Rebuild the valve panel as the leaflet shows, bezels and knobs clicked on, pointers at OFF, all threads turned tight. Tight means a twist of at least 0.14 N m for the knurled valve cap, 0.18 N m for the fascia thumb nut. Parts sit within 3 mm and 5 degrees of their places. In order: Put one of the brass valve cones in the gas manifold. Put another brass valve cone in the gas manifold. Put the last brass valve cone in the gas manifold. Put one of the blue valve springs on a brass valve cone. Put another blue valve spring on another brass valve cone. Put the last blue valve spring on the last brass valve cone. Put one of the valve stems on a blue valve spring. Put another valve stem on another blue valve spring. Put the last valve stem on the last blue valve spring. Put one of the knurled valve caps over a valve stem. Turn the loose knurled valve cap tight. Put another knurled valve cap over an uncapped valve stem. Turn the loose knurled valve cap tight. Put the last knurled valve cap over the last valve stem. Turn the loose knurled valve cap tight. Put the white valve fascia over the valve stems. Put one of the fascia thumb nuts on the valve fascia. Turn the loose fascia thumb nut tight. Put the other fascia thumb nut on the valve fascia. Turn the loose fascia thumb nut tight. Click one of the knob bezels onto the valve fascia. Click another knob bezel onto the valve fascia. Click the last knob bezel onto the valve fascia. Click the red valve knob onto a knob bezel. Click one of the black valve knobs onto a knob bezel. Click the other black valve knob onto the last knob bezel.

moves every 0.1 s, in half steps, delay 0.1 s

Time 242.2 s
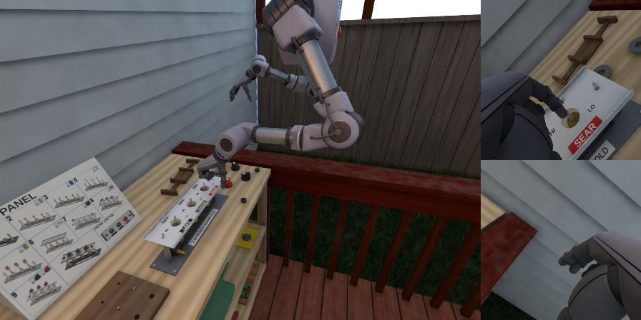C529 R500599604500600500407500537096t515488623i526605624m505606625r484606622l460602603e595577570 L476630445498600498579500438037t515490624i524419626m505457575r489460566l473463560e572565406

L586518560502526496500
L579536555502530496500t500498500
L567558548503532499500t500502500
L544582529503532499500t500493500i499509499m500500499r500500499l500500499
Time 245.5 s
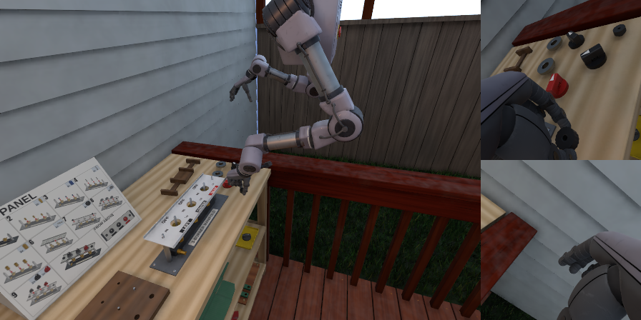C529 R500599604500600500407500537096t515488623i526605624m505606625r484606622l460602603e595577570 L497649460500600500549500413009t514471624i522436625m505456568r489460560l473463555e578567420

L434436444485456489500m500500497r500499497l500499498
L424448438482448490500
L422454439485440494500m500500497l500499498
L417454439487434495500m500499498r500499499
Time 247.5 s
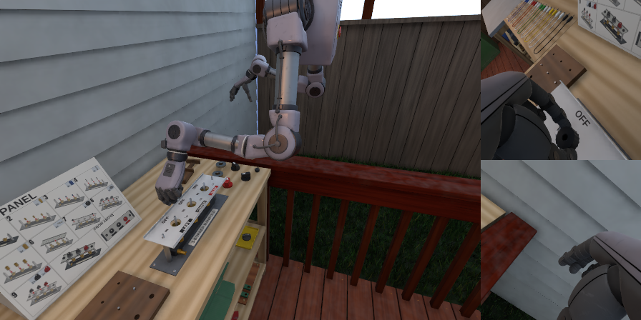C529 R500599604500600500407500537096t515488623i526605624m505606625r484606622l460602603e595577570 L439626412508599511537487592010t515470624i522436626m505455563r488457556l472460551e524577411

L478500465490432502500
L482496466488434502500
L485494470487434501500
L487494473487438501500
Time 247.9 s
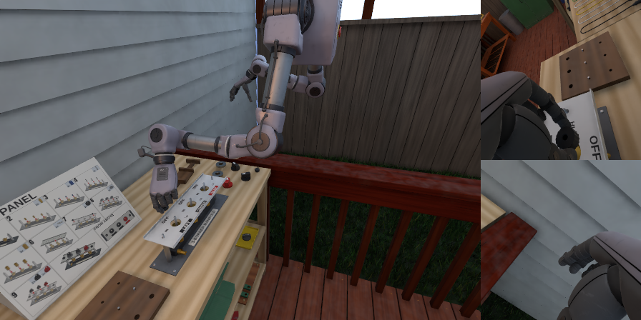C529 R500599604500600500407500537096t515488623i526605624m505606625r484606622l460602603e595577570 L434626405501600507491494599010t515470624i522436626m505455563r488457556l472460551e511576415

L491506479488454502500
L495518485493472501500
L500518494
Lt503490498i499512496l500499500
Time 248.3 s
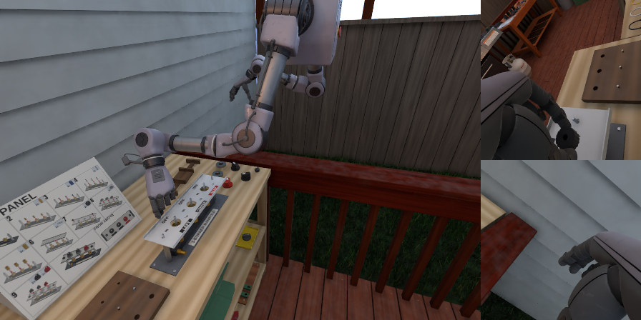C529 R500599604500600500407500537096t515488623i526605624m505606625r484606622l460602603e595577570 L433628401500600500463500593010t515470624i522436626m505455563r488457556l472460551e505575418

hold
hold
B497503500
B488511500
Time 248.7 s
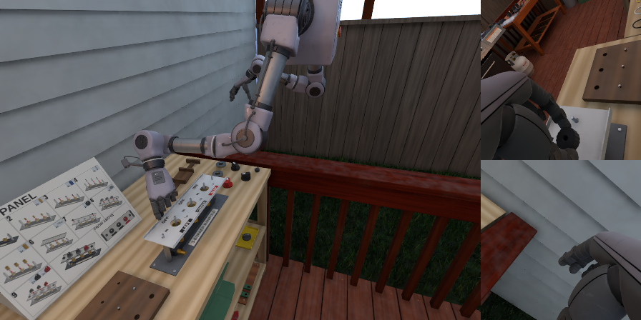C529 R500599604500600500407500537096t515488623i526605624m505606625r484606622l460602603e595577570 L433628400500600500462500593010t516471624i522437625m505455563r488457556l472459551e505575418

B478521500
L503500493 B474526500
B477523500
B488512500
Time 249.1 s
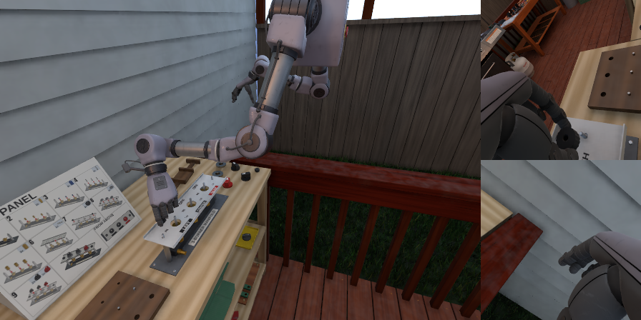C529 R505599593500600500407500537096t515488623i526605624m505606625r484606622l460602603e600577558 L438628389500600500462500593011t516471624i522437625m505455563r488457556l472459551e510575406

hold
hold
hold
hold
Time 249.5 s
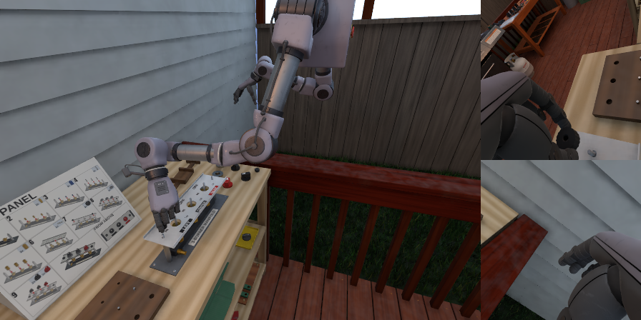C529 R506599591500600500407500537096t515488623i526605624m505606625r484606622l460602603e601577557 L439628387499600500462499593011t516471624i522437625m505455563r488457556l472459551e511575405

hold
hold
L500510500
L500520500
L499524502
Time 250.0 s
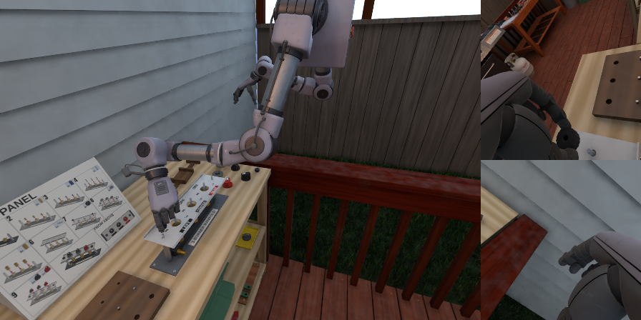C529 R506599591500600500407500537096t515488623i526605624m505606625r484606622l460602603e601577557 L439630387500600500462500593011t516471624i522437625m505455563r488457556l472459551e511576406

L499520502
L500514500
hold
hold
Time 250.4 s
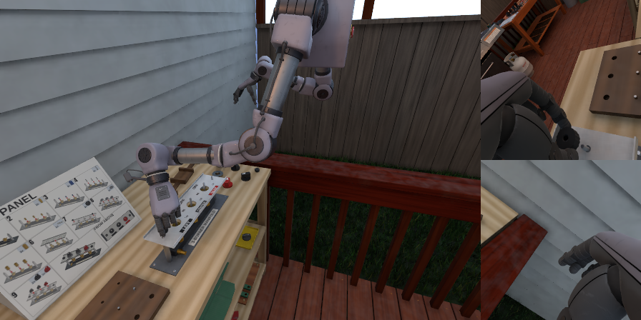C529 R506599591500600500407500537096t515488623i526605624m505606625r484606622l460602603e601577557 L439633387500600500462500593011t516471624i522437625m505455563r488457556l472459551e511576407

hold
L497500501
L495502502
L490504504
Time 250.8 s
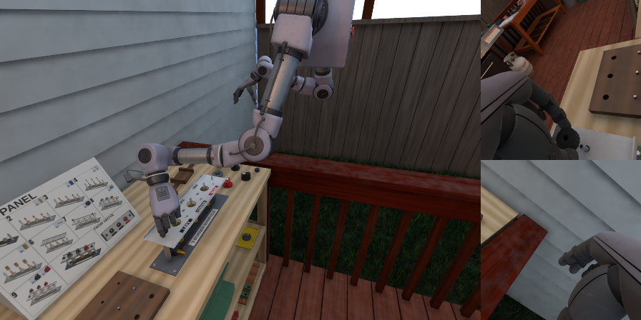C529 R506599591500600500407500537096t515488623i526605624m505606625r484606622l460602603e601577557 L438634388500600500462500593011t516471624i522437625m505455563r488457556l472459551e510576407

L490506504
L492508503
L497510503
L499510502
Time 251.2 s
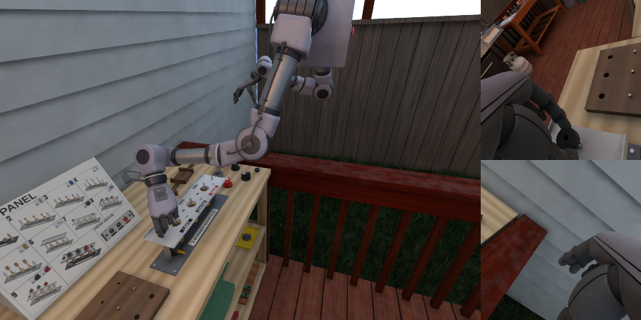C529 R506599591500600500407500537096t515488623i526605624m505606625r484606622l460602603e601577557 L436635388500600500462500593011t516471624i522437625m505455563r488457556l472459551e508576409

L500512500
L500512500
L500512500
L500510500
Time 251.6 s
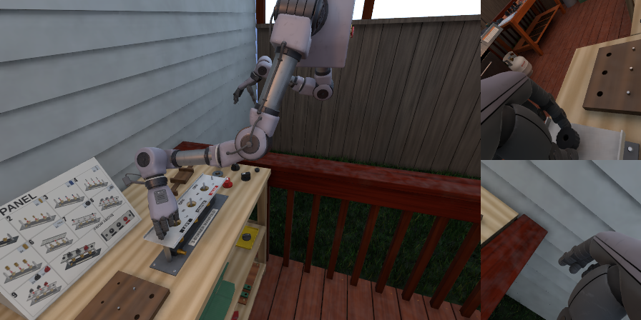C529 R506599591500600500407500537096t515488623i526605624m505606625r484606622l460602603e601577557 L436638388500600500462500593010t516471624i522437625m505455563r488457556l472459551e508576410

L500510500
hold
L500498500
L500498500
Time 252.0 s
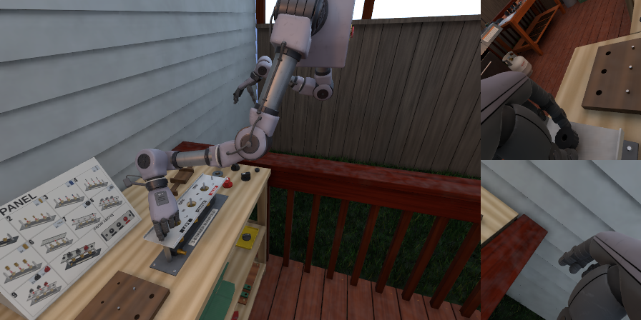C529 R506599591500600500407500537096t515488623i526605624m505606625r484606622l460602603e601577557 L437638388500600500462500593010t515471624i522437625m505455563r488457556l472459551e508576410

hold
Lt501488497
hold
hold
L500500500500516500500
